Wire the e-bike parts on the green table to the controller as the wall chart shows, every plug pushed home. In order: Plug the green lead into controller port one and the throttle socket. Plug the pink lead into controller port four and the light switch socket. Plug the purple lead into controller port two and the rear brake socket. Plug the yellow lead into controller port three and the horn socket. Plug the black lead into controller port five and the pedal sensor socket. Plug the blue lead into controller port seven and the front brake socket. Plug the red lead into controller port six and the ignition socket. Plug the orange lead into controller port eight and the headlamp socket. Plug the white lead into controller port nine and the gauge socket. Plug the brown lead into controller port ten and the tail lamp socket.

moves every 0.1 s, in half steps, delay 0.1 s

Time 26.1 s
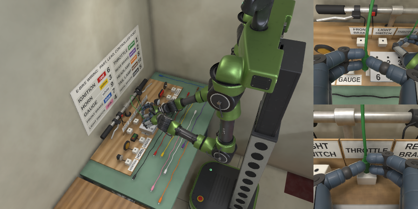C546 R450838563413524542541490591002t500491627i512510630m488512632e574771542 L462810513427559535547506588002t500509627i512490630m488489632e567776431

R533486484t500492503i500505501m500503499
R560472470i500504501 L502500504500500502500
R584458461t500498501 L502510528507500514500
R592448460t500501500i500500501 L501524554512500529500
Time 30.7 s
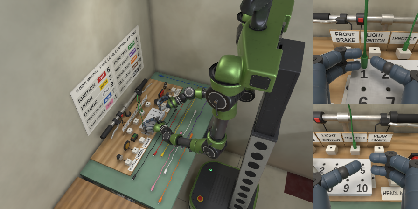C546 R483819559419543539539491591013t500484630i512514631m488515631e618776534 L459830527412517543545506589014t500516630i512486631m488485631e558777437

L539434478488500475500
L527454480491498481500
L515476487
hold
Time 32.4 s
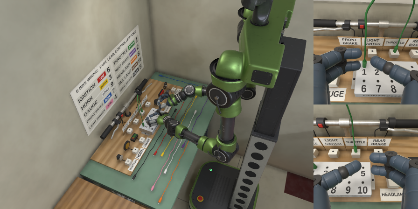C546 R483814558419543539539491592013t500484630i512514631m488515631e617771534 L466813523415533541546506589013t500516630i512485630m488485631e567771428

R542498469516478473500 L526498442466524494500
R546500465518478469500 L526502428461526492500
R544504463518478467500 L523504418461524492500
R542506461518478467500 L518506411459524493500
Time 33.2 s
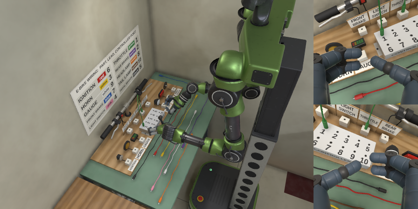C546 R496815547428562530508465593013t500484630i512514631m488515631e623770534 L472815498431557545569534564013t500516630i512485630m488485631e578769428

R537512454518478467500 L503514386461526492500
R537514454518476469500 L501514384459526493500
R535516454518476469500 L499516382459524493500
R535520454518476469500 L497518384459524493500
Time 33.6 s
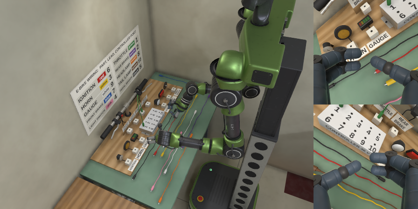C546 R501818540435571528491457590013t500484630i512514631m488515631e622770536 L473818482439567542578542547013t500516630i512485630m488485631e578769432

R533520454518478467500 L497520384459524493500
R531522454518478469500 L495522386459526493500
R529522456516478469500 L495524386459526491500
R529524456516476469500 L493526390459526491500
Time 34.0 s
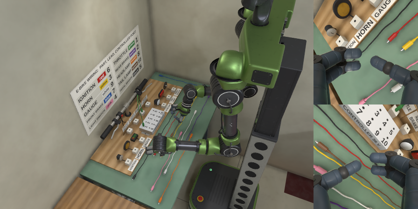C546 R508822531446580527469451581013t500484630i512514631m488515631e619771538 L473822460448579532585547522013t500516630i512485630m488485631e574770436

R527526458516476467500 L493526394459526491500
R527528458518476467500 L494528400459526493500
R526530462518476467500 L494530408459526493500
R524532464518476469500 L495532414459526493500
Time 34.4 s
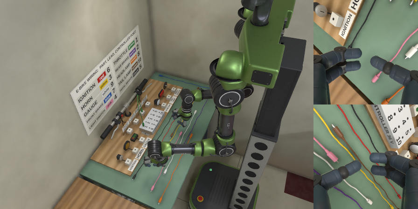C546 R512826525456585528452451572013t500484630i512514631m488515631e613771538 L472826444455587522589546501013t500516630i512485630m488485631e567771437

R522534469516476469500 L497534424459528493500
R520534471516478469500 L498534430459528493500
R518536475516478467500 L498536442461528492500
R517536477518476469500 L501538452461526492500
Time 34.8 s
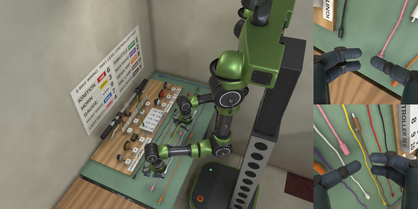C546 R516832519469589533432455558013t500484630i512514631m488515631e605772537 L471832429462592507589538475013t500516630i512485630m488485631e563771437

R513538483518476469500 L502538466460526495500
R513538487516478471500 L505538478462524494500
R510528493511484477500 L505526488472518496500
hold
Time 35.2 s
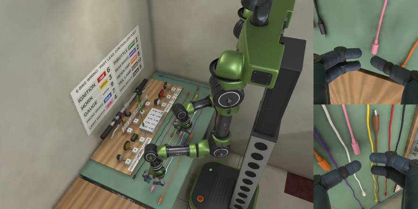C546 R518838517479590538419462545013t500484630i512514631m488515631e596771533 L471838423465594493586529457013t500516630i512485630m488485631e561771437

hold
hold
hold
hold
hold
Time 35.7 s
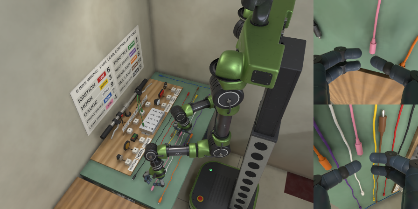C546 R518840516482590539416466541013t500484630i512514631m488515631e593771532 L471840422466593489584525452013t500516630i512485630m488485631e561771437

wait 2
R500510498499498490500 L504510500496500498500
R498522496497496478500 L506522498492498497500
R494532492496494470500 L506532498488498497500
R492534493494494468500 L504534498486496495500
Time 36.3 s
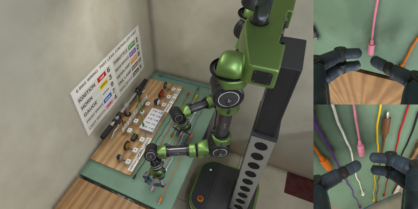C546 R518842516488592538413472541013t500484630i512514631m488515631e590770531 L472842422467593486585522452013t500516630i512485630m488485631e561771437

R496534494494496472500 L504534498488496493500
R500532496493500480500 L502532498491496491500
R502530500 L504530500496496492500
R502526500 L504526502
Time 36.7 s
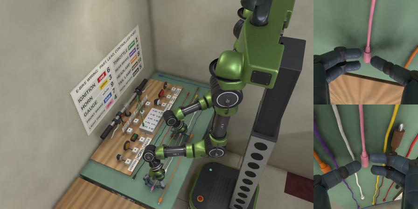C546 R517848515501594535409486539013t500484630i512514631m488515631e580768528 L472848421471593479586516452013t500516630i512485630m488485631e557772437

R504518502 L504518502
hold
R502506502500500500500 Lt500500501
R500504502
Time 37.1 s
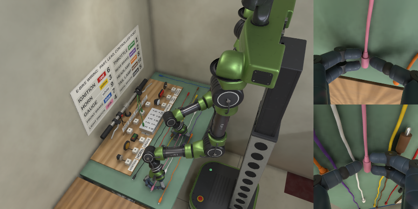C546 R518851515502594534409488540011t500486628i512514631m488515631e578767528 L472851421473594478587514453012t500514628i512485630m488485631e555771437

Lt500501502
Lt500502502
Rt500503501i500495500m500495500 Lt500497502i500504501m500505500
hold
Rt500501501i500495500m500495500 Lt500497501i500505500m500505500
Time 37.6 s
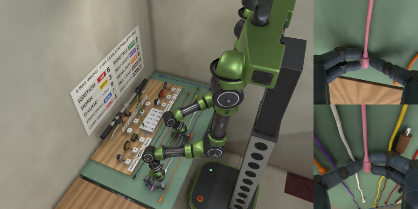C546 R518851515503594534409488540011t500486628i512513630m488514631e577767528 L472851421473594478587514453011t500514628i512486630m488486631e555771437

Rt500498501i500500501m500495500 Lt500501501i500505500m500500499
Rt500506497i500496498m500495497 Lt500498499i500502499m500503498
Rt500512493i500491495m500491494 Lt500491494i500506496m500508495
Rt500517488i500487492m500488491 Lt500485490i500510494m500513493
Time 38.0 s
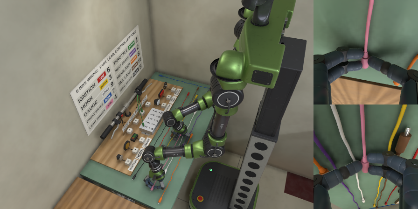C546 R518850515503594534409488540007t500486629i512510631m488510631e577767528 L472850422473594478587514453006t500512629i512489630m488488631e554771437

Rt500515490i500488493 Lt500485489i500512493m500514492
Lt500487491i500512494
R502502500t500513492 L504502500
R504496500500500502500 L504496500500502502500
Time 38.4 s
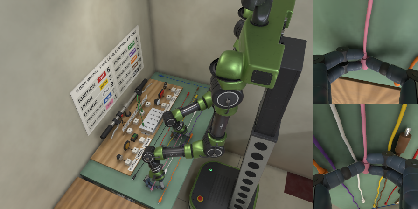C546 R517851515503594534409488540003t500490626i512510629m488511631e577767528 L472851422473594478587514453003t500509626i512489629m488488631e554771437

R506486500502498506500 L506486498502502506500
R506472506503502514500 L509470511507496510500
R507456514501508524500t500510494i500490495m500489493 L516450535515484515500t500491495i500509496m500511494
R510448525498516532500t500509496i500492496m500491494 L520436561523474519500t500492496i500508496m500510494
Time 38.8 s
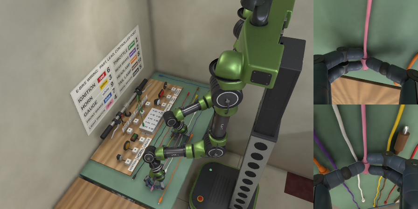C546 R517849515500594535409485540003t500490626i512510630m488511631e580768528 L472849422471593480587517453003t500509626i512489630m488488631e557772437

R510442535494522536500 L525430579527468520500
R509438542492524539500t500510494i500490494m500489493 L524428589529464520500t500490494i500510494m500511493
R505436546490524539500t500512492i500488493m500487492 L522430597529464520500t500489493i500511494m500513493
R503436548490524537500t500513491i500487492m500486491 L518432601529464520500t500487492i500512493m500514492
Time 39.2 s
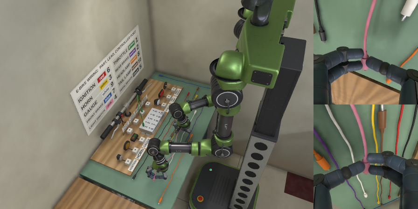C546 R518840520486593533419470549003t500490627i512510630m488511631e594771534 L475838433463592487590532471003t500509626i512489630m488488631e565771436

R499436552488526537500 L519434605529466520500
R498436556486526535500 L517434611531466522500m500514491
R498434560486526535500 L517434615531466522500i500512493
R496434564484526535500 L515436617531464522500
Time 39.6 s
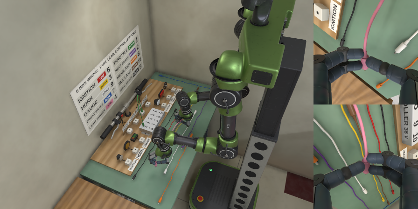C546 R518829528471591530434458563003t500490627i512510630m488511631e608771537 L478827450454589493589545496003t500509627i512489630m488488631e571771433

R494434566484526535500 L513438619531466520500
R490436571484526533500 L512440624533466520500
R489436573482528531500 L510444626533466520500
R485440573482528531500 L508446626533466522500
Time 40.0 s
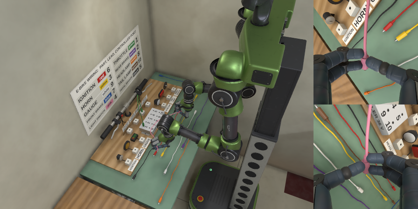C546 R517820537459587527451454574003t500490627i512510630m488511631e617771537 L480818467446584497582554518003t500509627i512489630m488488631e573770429

R483440575480528529500 L506448628533466522500
R481444575480528529500 L504450628533466520500
R479446575480530529500t500512493i500489494m500487492 L502452628533466520500
R479452575482530527500t500510495i500491495m500489494 L500454626533466520500
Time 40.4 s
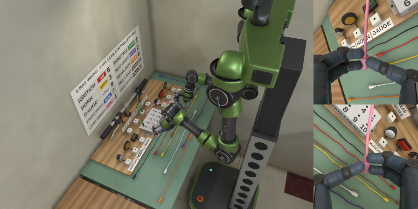C546 R513809551448582524474458587003t500490627i512509630m488511631e620770533 L481808491436576499567557547003t500509627i512489630m488488631e569770427

R477456576482530527500t500509495m500490494 L496458625533466520500
R475460574480530527500 L494462621533464520500
R472464570480532527500 L491466619531464518500
R470470566480532527500 L489470615531464518500
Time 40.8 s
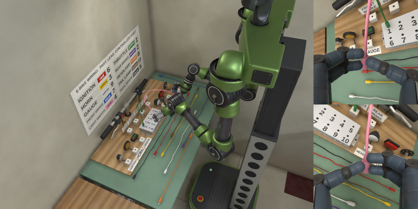C546 R509801564440576525495466594003t500490627i512510630m488511632e618770531 L480801511428569498549553569003t500509627i512489630m488488631e562771432

R468474562482532527500 L487474611531464518500
R466480560482532529500 L482480603531464516500
R465486554484532529500 L480484597531464516500
R465492550484530529500 L474490590531464514500
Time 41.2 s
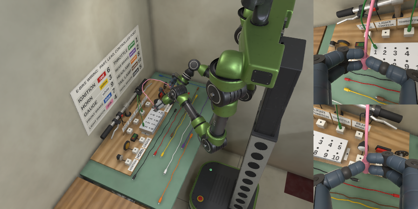C546 R503797575433569528517478596003t500490627i512510630m488511632e615771530 L477797530422562493528544585003t500509627i512489630m488488631e555771443

R465500544484530529500t500510494i500490494m500489493 L469496580529462514500
R470502534488526525500t500511493i500489494m500488492 L472500562525468510500
Rt500513492i500488493m500486491 L484502537
Rt500512492m500487491 L495500514
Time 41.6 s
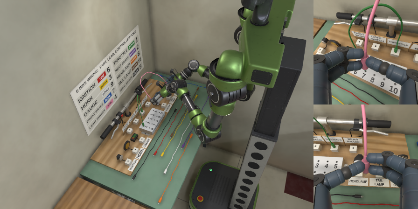C546 R497796583428561534536491593003t500490627i512510630m488511632e613771531 L472796544420558485505531595003t500509627i512489630m488488631e550769456

Rt500509495i500491495m500489493 Lt500490494i500510495m500512493
R502498496500500502500 Lt500491495i500508495m500511493
hold
Lm500511494
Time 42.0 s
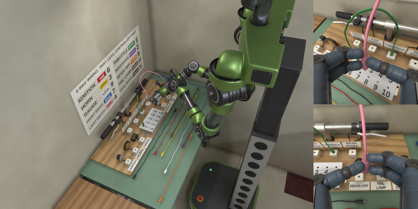C546 R496796584427559535539493592003t500490627i512510631m488511632e614771531 L471796546420558485501528596003t500509627i512489630m488488631e549769458

hold
hold
hold
R502496496 L500500496
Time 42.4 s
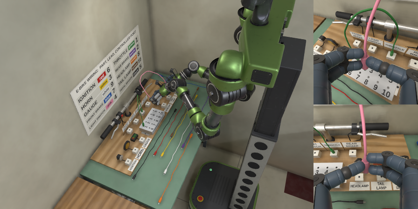C546 R496796584427559535539494592003t500490627i512510631m488511632e614771531 L471796546420558485502528596003t500509627i512489630m488488632e549769458

hold
hold
hold
R500500498
R500510498e498510502 L502508498e500510500
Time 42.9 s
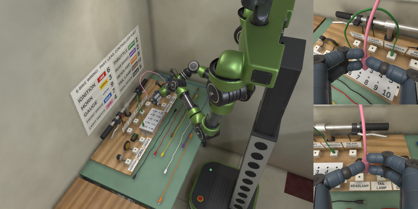C546 R496796584427559535539494592003t500490627i512510631m488511632e614771531 L471796546420558485502528596003t500509627i512489630m488488632e549769458

R500526498e498528502 L502524498e500526500
R502544498e500544500 L502544498e500544500
R502554498e500554500 L500554498e500552500
R502556498e500556500 L500556498e500556500
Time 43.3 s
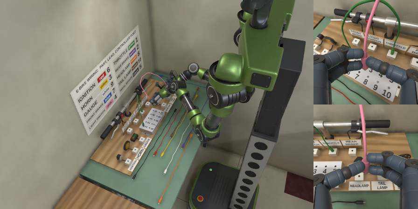C546 R496801584427559535539494592003t500490627i512510631m488511632e614774531 L471801546420558485502528596003t500509627i512489630m488488632e549772458

R502546498e498554500 L500546498e500552500
R502528498e498536502 L502530498e500536500
L502512498
hold
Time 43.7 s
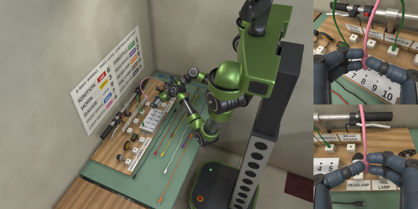C546 R496808584427559535539494592003t500490627i512510631m488511632e614783531 L471808546420558485502528596003t500509627i512489630m488488632e549781458

hold
hold
hold
L496502496506512500500
L490504495512526501500
